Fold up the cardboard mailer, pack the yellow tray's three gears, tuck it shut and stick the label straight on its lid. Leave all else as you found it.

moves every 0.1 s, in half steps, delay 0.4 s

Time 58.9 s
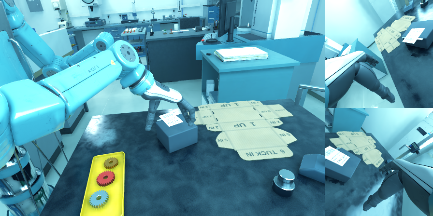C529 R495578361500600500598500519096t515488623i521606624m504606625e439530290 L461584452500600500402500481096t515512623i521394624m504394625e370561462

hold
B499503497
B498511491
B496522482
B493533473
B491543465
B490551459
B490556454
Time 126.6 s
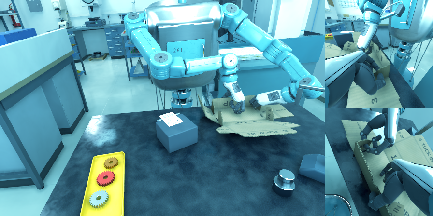C529 R567618445485594530544534417037t515509613i515579613m506543575e490561446 L596616446495575566600500507000t519464607i520449608m507455562e627566480

L504464497502498501500t498511500i498485500m500501509e516482503
Ri500516504 L505462494504492502500t498507500m500501509e521476503
Ri501517503 L509470491505484504500t499501500e519482507
Ri501518503 L513482486506474505500m500500503
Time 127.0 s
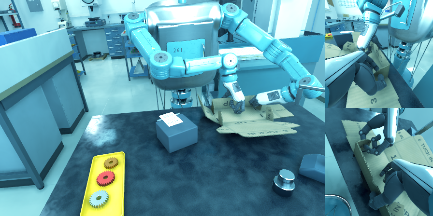C529 R567618446485594530544533416036t515510613i515579613m506543575e490561446 L597615446495575566600500507003t519468606i519445608m507455563e627566481

Ri501519503 L516488481508468506500m500500502
L518494482507464508500
Rt499505499i501520502 L518498482507462508500
Ri501521502 L517500484510464507500
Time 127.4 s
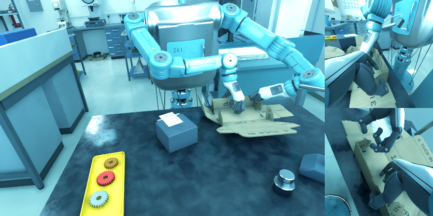C529 R567618446485594529544533416036t515510613i515579614m506543575e490561446 L597608446490573567599501513019t517478606i517431608m507457572e631562482

L517500484510464507500
Ri501522502 L517502484507462508500
L517502484507462508500
L518504482509464509500
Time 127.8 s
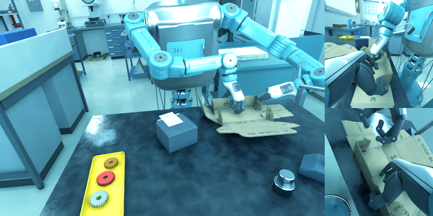C529 R567618446485594529544533416036t515511613i515580614m506543575e490561446 L600606442470569566592504538018t517477607i517430608m507457574e634562485

Ri501523502 L516504481509464509500
L518506482508464506500
L519506480508464506500
L518508477507464508500
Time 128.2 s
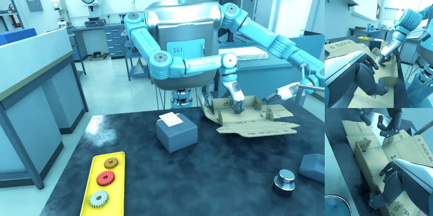C529 R567618446485594529544533416035t515511613i515580614m506543575e490561446 L602605439449563559578506562018t517477607i517430608m507457574e636563491

Rt499503500i501524501 L518510476507462508500
L520508472510462507500
Rt498503500 L520508468510464507500
Ri500524501 L521510466507464508500
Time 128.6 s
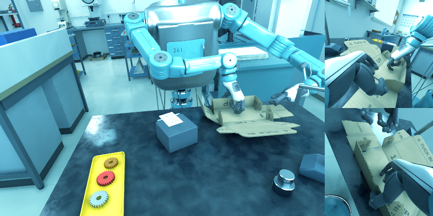C529 R567618446485594529544533416035t515512613i515580614m506543575e490561446 L604605434431556547559505581018t517477607i517430608m507457574e639564497

Ri501525501 L523508462507464508500
Rt499502500 L524508459507464508500
L525508452507462508500
L525508448510462507500
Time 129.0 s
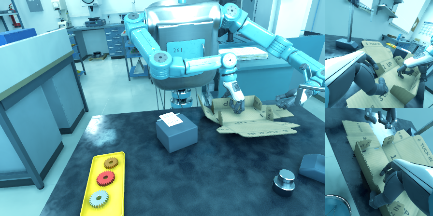C529 R567618446485594529544533416035t515512613i515581614m506543575e490561446 L608606428418549529534501594018t517477607i517430608m507457574e640566502

L524506450508466506500
L516506468505480504500
Rt498502499i501526500
L504504497
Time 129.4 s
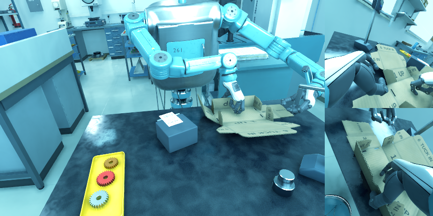C529 R567618446485594529544533416035t515512613i515581614m506543575e490561446 L612607419410543508508498600018t517477607i517430608m507457574e639567504

hold
Li500499500
Lt500505506i499491504m499498506
Lt501522514i500471508m498485527
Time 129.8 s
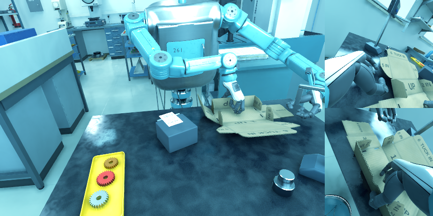C529 R567618446485594529544533416035t515511613i515581614m506543575e490561446 L615608412409540495492494599018t517477607i517430608m507457574e639568503

Rt498501499 Lt500541511i502452503m497450540
Lt497550497i504455497m498428530
Lt496538488i505468491m500431509
Rt497502500 Lt497522486
Lt500509492m501480493
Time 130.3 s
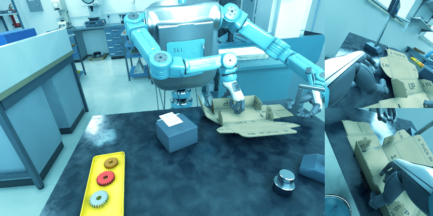C529 R567618446485594529544533416036t515512613i515581613m506543575e490561446 L615608412409540495492494600030t517482613i516420613m506455583e639568503

Lm500491496
hold
Rt499502499
Ri500519501
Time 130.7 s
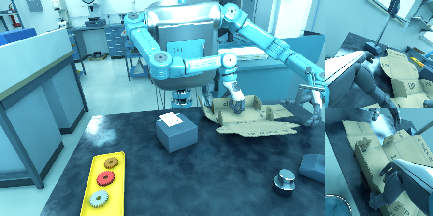C529 R567618446485594529544533416036t515511613i515581613m506543575e490561446 L615608412409540495492494600096t514533610i521372608m504378612e639568503

Ri499518502 L499504497t500498501i500501501m500502502
Ri499517503 L490524493500506500500t500495504i500504504m500505504
Rt500501500i499516503 L476550490500512500500m500505504
Ri499514503 L461548490500518500500t500496504i500505504m500505504
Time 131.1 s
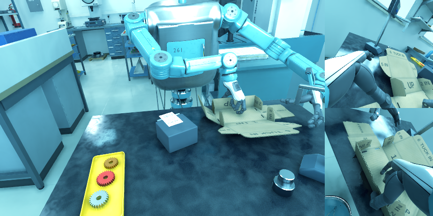C529 R568617446486595529544532416038t513512612i516587613m506543575e490561446 L615608412409540495492494600096t515536607i521371607m504370608e639568503

L452530494498524499500t500497503i500504503m500503503
Rt500501500i498514503 L454516504496526500500e481502466
Rt501500500i498513503 L459508516496524500500t500499500i500503501m500501500e491500487
Ri498512503 L472502531496518500500t500493503i500507503m500504501e506502516
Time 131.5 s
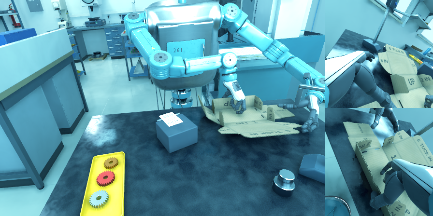C529 R568617446486595528545532416037t513512612i516586613m506543575e490561446 L611614411408540501498494600096t515532610i521374611m504374612e635570499

Ri498512503 L482500547497514501500t500487507i500510505m500506502e517504539
Ri498512503 L490500553497510501500i500509505e521502548
L492500554497510501500t500492504e521498548
Ri498511503 L494494553497508501500t500510494i501491496m500495499e523494549
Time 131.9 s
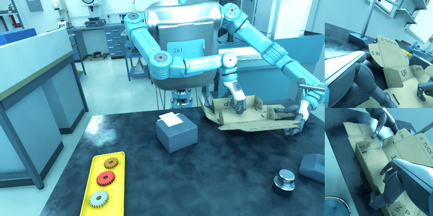C529 R568617446486595528545532416038t514511613i515585614m506543575e490561446 L602616414410541516516497599096t515530612i521379613m504377614e631572493

L495488551t500512494i501488494e526488552
Ri498511503 L495486551499500502500i501489494e528484558
Ri498511503 L492486549499496502500i501495497m500499499
Ri498510503 L488490539500484500500i501500500
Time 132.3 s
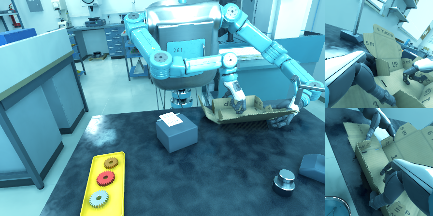C529 R568617445486595529545532416038t515511613i515585614m506543575e490561446 L600616426411541522523499597096t516517619i520387618m504382616e635572502

Rt501501500 L481494526500474500500i502503503
L477498516499468502500i502506504
L476500508499466502500i502507505e499498562
Ri499509503 L482500505500476500500i502509506e494504544
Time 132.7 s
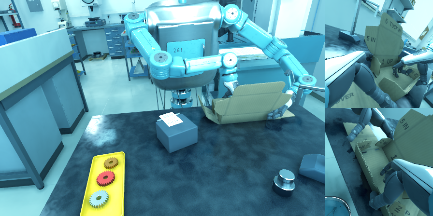C529 R568617445486595529545532417038t515511613i515584614m506543575e490561446 L598613436411541519521500598096t516529613i520370608m504377615e641569514

L492502503500490500500i502509506e496504518
Li502509505
Li501509505
hold
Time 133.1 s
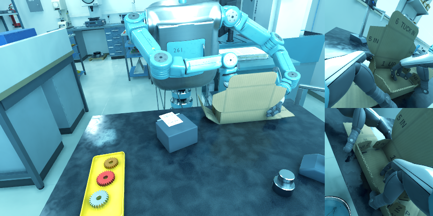C529 R568617445486595529545532417037t516511613i515584614m506543575e490561446 L594612439409541498498500600096t515530613i521372610m504376614e643566527

Li501507504
Rt499501499i498508503
Rt500499501i499510505 Li501504502m500501501
Rt499498502i499512506 L496504498t500496503i500501501m500505504
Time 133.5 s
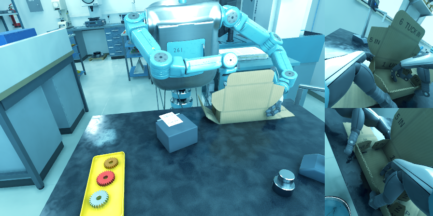C529 R568617445486595529545532416037t516511613i515584614m506543575e490561446 L594612438409541495495500600096t516529613i521376612m504377614e643566530

Rt499499502i499511506 L497504496t500495503i499500500
Rt499501502 L500502496i500500501m500505503
L500502496500500500500t500498501i500501501m500500499
Rt499503500 L500502496t500497501i501507504m500503501
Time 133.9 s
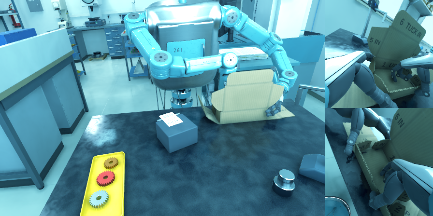C529 R568617445486595528545531416038t516510613i515583615m506543575e490561446 L594612438409541495495500600096t516529613i521377613m504377615e643566530

Rt498504500i499513503 L501502494t500488505i500514506m500507502
R488516507i499514502 L503502495t500491504i501512505
R487498509 L503502495t500491503i501508504
R487476509t501498501i500513501e500484491 L503502495t500493502m500504501
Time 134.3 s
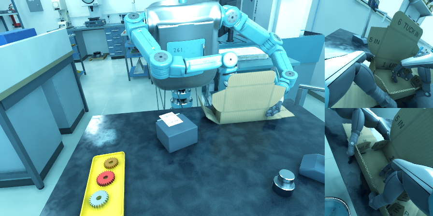C529 R568617445487595528545531416039t515509616i515582618m506543575e490561445 L594612438409541495495500600096t515525616i520375612m504379617e643566530

R487452505e498472486 L503502495t499492503i500504503m500505502
R480432504502496501500t502497501i500497499e486456473 Lt499491503i499507503m500506502
R468426502501492498500i500490498e470450466 L501502498t500490504i499508504m500507503
R452442494498484495500i500490498e444464464 Lt500489504i499508504m500508503
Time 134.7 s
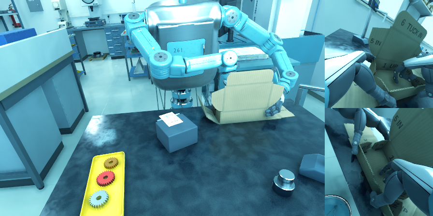C529 R567615446485594530544533417040t513512616i515591620m506543575e490561445 L594612437409540495495500600096t516520618i521383616m504384618e643567529

R439466488494474488500e420484468 Lt500488503i500507503m500508502
R433484487494468486500 Lt500487504i500507503m499508502
R431488487494468486500i500499500 Lt500490503i500505503m499506502
R434490486494468486500e401510494 Lt500494502i499503502m499504502
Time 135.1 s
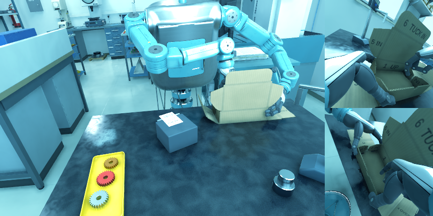C529 R562601447484594529548533419042t515509617i515589619m506543575e486553440 L594612437409541495495500600096t515516619i521386618m505387620e643567529

R434492486492468485500e399510502 Lt500497501i499500500m500503501
R436494485492468485500 Lt499500500i499500500m500502501
R438496486492468485500 Lt499502499i500499499
R443498486494468486500 Lt499503499m499502501
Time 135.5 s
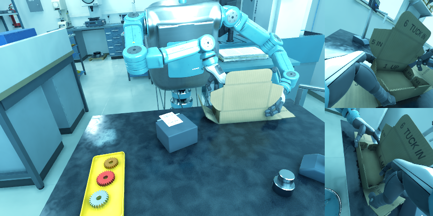C529 R548597444489597521568523430040t516509617i515586618m506543575e467551434 L595612436409541495495501600096t516516620i521386619m505387621e643567529

R444500486494468486500 Lm499502500
R447504486494468486500 Lt500501499m499501500
R447506486492468485500 Lt501501499i500500501
R450510485492470485500
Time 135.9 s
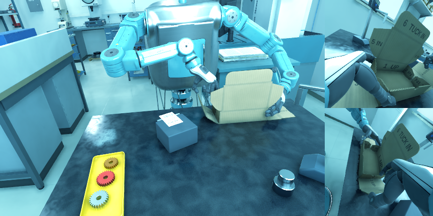C529 R534596441496599512585510448040t516509617i515586618m506543575e445552436 L595612436409541495495501600096t515519619i521384617m505386621e643567529

R451514485492468485500 Lt500498501i500502501
R452520484492468485500
R453524482492468485500 Lt499498501
R454532480492468485500 Lt500497501
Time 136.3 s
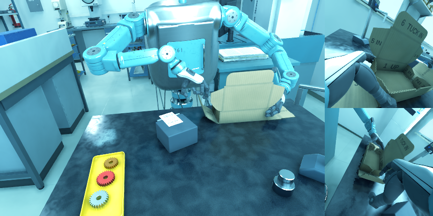C529 R523596437505600506595497469040t516509617i515586618m506543575e427550442 L594612436409541495495500600096t516522617i521381617m505385621e643567529

R457538479491468487500 Lt500495502m500503500
R471528486494478490500 Lt500494503m500503501
R489512495 Lt500493503i499503502
hold
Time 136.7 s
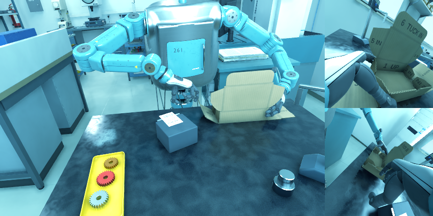C529 R513600434515599502599485492040t516509617i515586618m506543575e414548449 L594612436409541495495500600096t515522617i521382617m504385621e643567529

hold
hold
Lt500497501
Lt500498501i500502501m499502500
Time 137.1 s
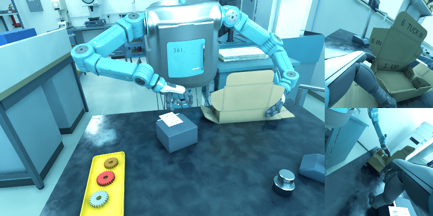C529 R509605431521598501598479505040t516509617i515586618m506543575e410549453 L594612436409541495495500600096t516521618i521382617m505385621e643567529

R498500504 Lt499500500
Lm499501500
Lt500500499m500501500
hold
Lt500499500
hold
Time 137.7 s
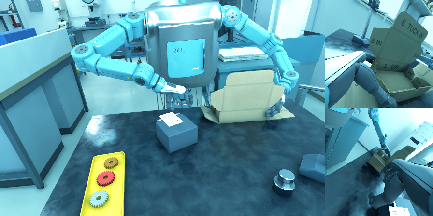C529 R509605431521598501598479505040t516509617i515586618m506543575e410549453 L594612436409541495495500600096t516521618i521382617m504386621e643567529

Rt500497503i500504503 Lt499499501
Rt501490506i500511506
Rt500484507i500516506
Rt498484504i501514503
Rt499489501i501506501
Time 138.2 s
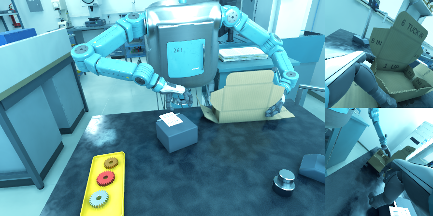C529 R508605432521598501598479505040t516509617i515586618m506543575e410549454 L594612436409541495495500600096t516522617i521382617m505385621e643567529

Ri501503499
Rt501498499
Ri500502499
Lt500497501
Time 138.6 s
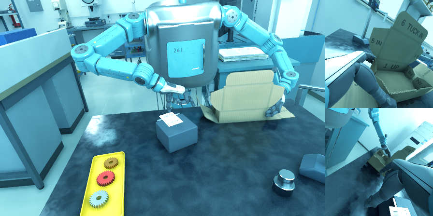C529 R508605432521598501598479505064t515494624i515603624m506543575e410549454 L594612436409541495495500600096t515523617i521382617m505385621e643567529

Rt500499500
hold
Lt500497502
hold
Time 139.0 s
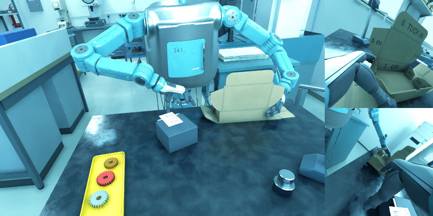C529 R508605432521598501598479505070t515489623i516605624m506543575e410549454 L594612436409541495495500600096t515523617i521382617m505385621e643567529

Lt500496502
R508504506501502498500t500505501i500488502
R523510516500506496500t500510501i500483502
R532508520501506489500t500511501i500483501e509510495
R534498512499504484500t500513500i500487500
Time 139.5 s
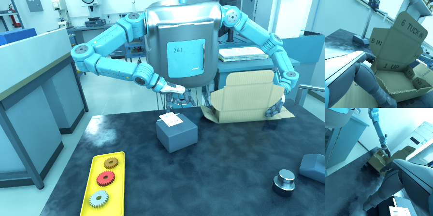C529 R508605432521598501598479505071t515488623i516606623m506543575e410549454 L594612436409541495495500600096t515523617i521382617m505385621e643567529

R532492502499502479500t499512500i499488500
R533490500500500478500t500512500i500494500
R533492500498502477500t500512500i500495500
R536494504494504475500t500506500i500494500m500500499
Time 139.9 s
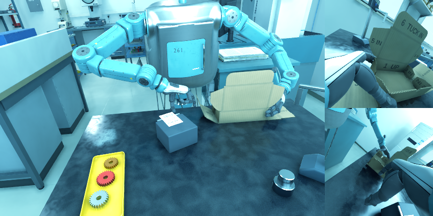C529 R514606435526597501597474502052t515498624i516588625m506543575e411551453 L594612437409541495495500600096t516522618i521382617m505385621e643567529

R536498504493504472500t501514499i501484498m500500497
R539500503493504472500t501523496i502475494
R539502501491504473500t500501500i500505500m500500501
R539504503491504473500i499513502m500500502
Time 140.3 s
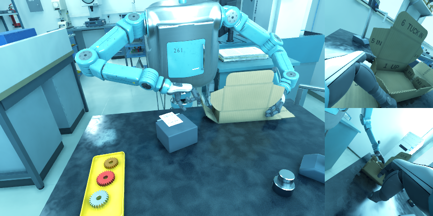C529 R521604435541591499591459501033t515512624i515579625m506543575e413555454 L594612436409541495495500600096t516522617i521382617m505385621e643567529

R540506504493506472500i498518503
R540508504493508472500i499510501
R539510503493508472500t500498500
R539512503493508472500
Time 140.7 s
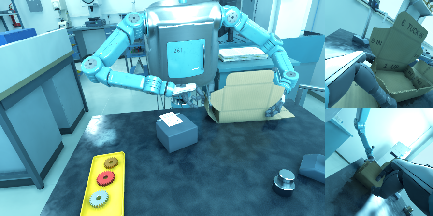C529 R530604435559581492581441502014t516525623i516566624m506543573e416564457 L594612436409541495495500600096t516522618i521382617m505385621e643567529

R536508504493506477500t500499500
R530498503
R526488501
R526486501i500499500
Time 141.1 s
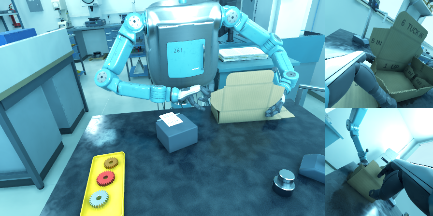C529 R539605435573567486567426501030t515517624i515580625m506543574e423582469 L594612436409541495495500600096t516522618i521382617m505385621e643567529

R526490501501498507500
R521498501504494520500i500498500
R516502499507492528500
R508506497507494528500t501503500i501498500
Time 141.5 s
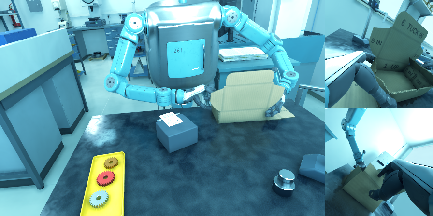C529 R546604436578560483562421501031t515516624i515581625m506543574e431590476 L594612436409541495495500600096t516522618i521382617m505385621e643567529

R506506501508494526500t501507499i501494499m500500498e522360377
R505508498508494526500m500500497e543358397
R504514495509494531500t501507499i501494499m500500497e564362418
R506516496509492536500t501506500m500500497e574374438
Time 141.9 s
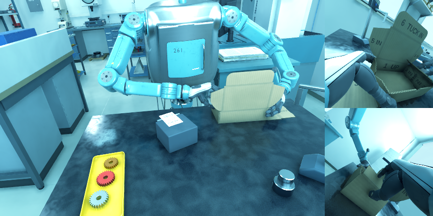C529 R549603436569571488572431502031t515515624i515579625m506543574e430578459 L595612436409541495495500600096t515522618i521382617m505385621e643567529

R508518497510492538500t500504500i500496500m500500497
R508516497508494533500t500501500i500498500m500500497
R504510500505498518500t500499500i500500501
hold
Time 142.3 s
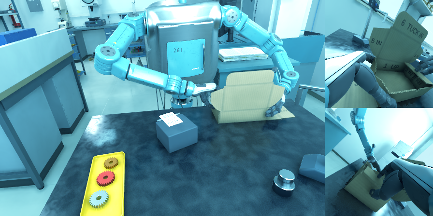C529 R550605436554584495584446501024t515520623i516576625m506543571e438549437 L595612436409541495495500600096t515522618i521382617m505385621e643567529

Rt500499501i500502501m500500501
Rt500498501m500500502
R504502502504498502500t500495501i500503500m500500506
R502500501508496502500t500496500i499503500
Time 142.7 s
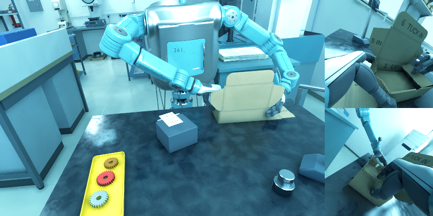C529 R550608435538593500593462501023t515521624i516575625m506543568e451532431 L595612437409541495495500600096t515522618i521382617m505385621e643567529

R501500498511494501500
R500502496513494500500
R499502497511496501500
hold
